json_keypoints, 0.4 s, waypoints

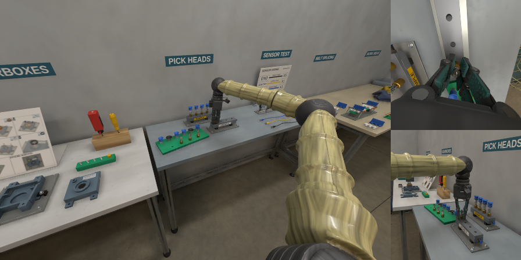R 806 -589 943, 1 0 -100, -86 51 -1, 14. Camera 128 -46 1424, 72 -41 -55, -50 -87 0
{"arm": {"points": [805.0, -588.7, 1063.0, 820.8, -597.2, 943.1, 791.5, -579.9, 942.9]}}

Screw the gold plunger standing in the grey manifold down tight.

{"arm": {"points": [804.4, -589.6, 1063.0, 807.7, -598.7, 943.0, 803.5, -579.1, 943.1]}}
